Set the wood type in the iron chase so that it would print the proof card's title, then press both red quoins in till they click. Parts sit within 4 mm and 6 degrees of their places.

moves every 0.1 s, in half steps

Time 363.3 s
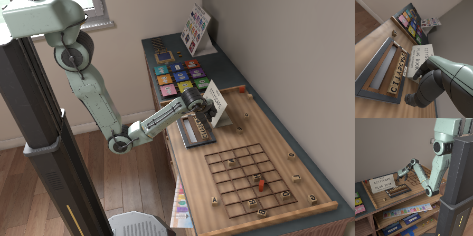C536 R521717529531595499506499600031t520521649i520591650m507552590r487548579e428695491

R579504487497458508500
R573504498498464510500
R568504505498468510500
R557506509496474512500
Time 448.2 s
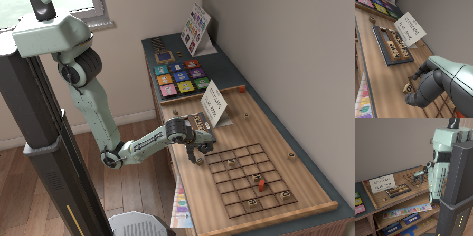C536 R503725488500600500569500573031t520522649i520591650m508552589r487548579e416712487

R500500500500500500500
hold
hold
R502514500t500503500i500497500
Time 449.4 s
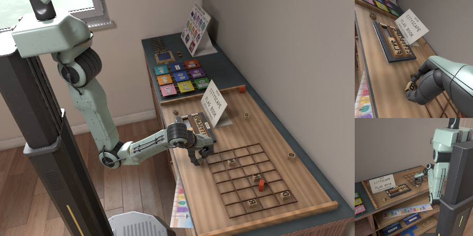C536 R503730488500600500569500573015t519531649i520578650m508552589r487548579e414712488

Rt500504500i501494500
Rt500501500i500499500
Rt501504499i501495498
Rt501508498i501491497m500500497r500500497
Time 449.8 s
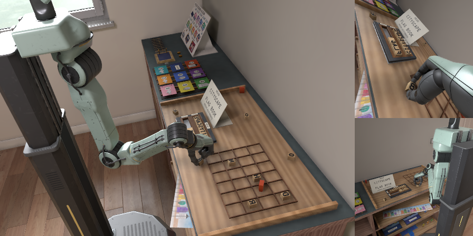C536 R503730488500600500569500573013t519532649i521576650m508553589r487548579e414712488

Rt501512497i502488496m500500496r500500496
hold
Ri502489497m500500496r500500497
R500498502m500500496r500500497
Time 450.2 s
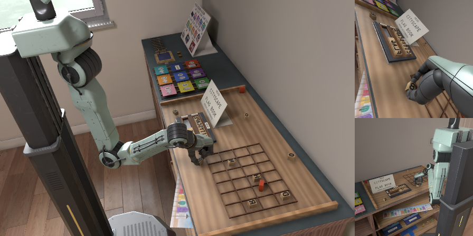C536 R503730488500600500569500573012t519533648i521575650m508553584r487548575e414712488

R499486506500502500500r500500497
R497474516500506500500m500500496r500501497
R492464545500514500500m500500496r500501497
R488462573502522500500
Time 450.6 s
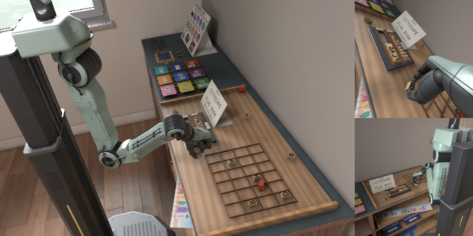C536 R502724495500600500574500567012t519533648i521575650m509553579r487549571e413712488

R486468585502524500500m500500497r500501497
R486480583500524500500
R487488577500524500500m500501498r500501498
R488492573502522500500
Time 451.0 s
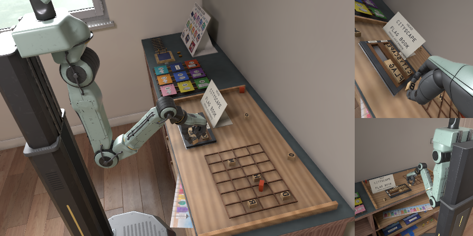C536 R499720513500600499585501552012t519533648i521575650m509553576r487550568e407712489

R490494573502520498500t502511497r500502499
R490496573502520498500
R488500571502522500500
R488502571502522500500
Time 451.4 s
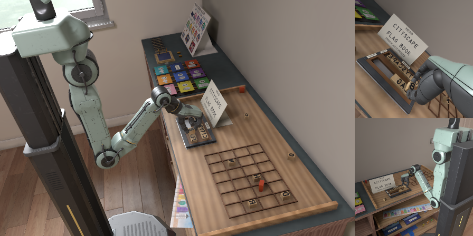C536 R497719529500600500593500537012t520533648i521575650m509554576r487552567e406712488

R488504573500522500500
R488506575500522500500
R491508569502518500500
R491514557502516500500
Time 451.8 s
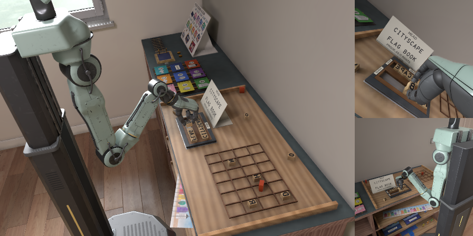C536 R494721545500600500598500522012t520533648i521575650m509554576r487552567e409712490

R494514536502510500500
hold
hold
hold
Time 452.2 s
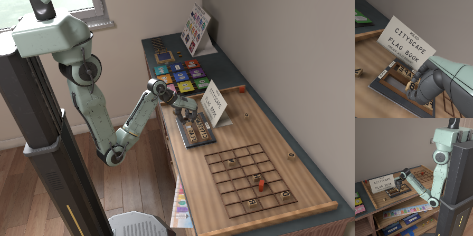C536 R494722548500600500598500519012t520533648i521575650m509554576r487552567e410712491

R500500500
R500504500500502500500
R500514500
R500522498500504500500
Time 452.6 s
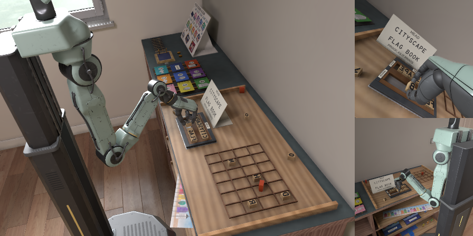C536 R494725548500600500598500518012t520533648i521575650m509554576r487552567e410712491

R500522498
R498518500
R498512498
R501508496
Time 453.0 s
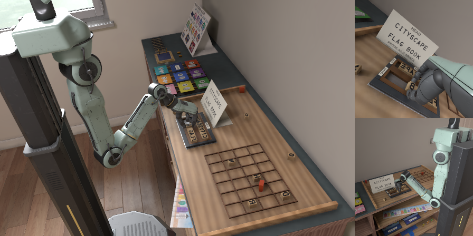C536 R494728547500600500599500517012t520533648i521575650m509554576r487552567e408712489

R501504494
R501502496
R500500498
hold
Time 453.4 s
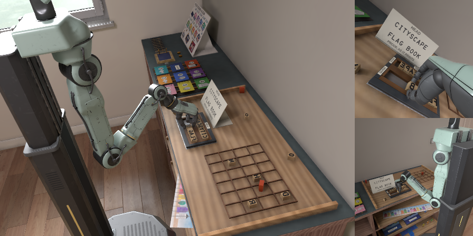C536 R494729547500600500599500517012t520533648i521575650m509554576r487552567e407712488

hold
R500502500t501508498i501492498
Rt500502500i500498500
Rt500499500i500501500
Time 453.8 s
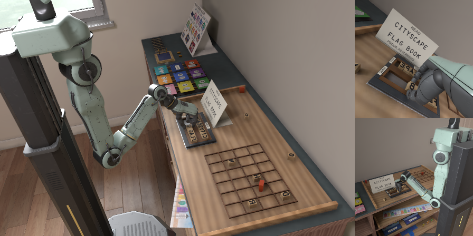C536 R494729547500600500599500517013t520532648i521576650m509554576r487552567e407712488

hold
Ri500501500
Rt500499500i500502500
Rt500497500i499504500
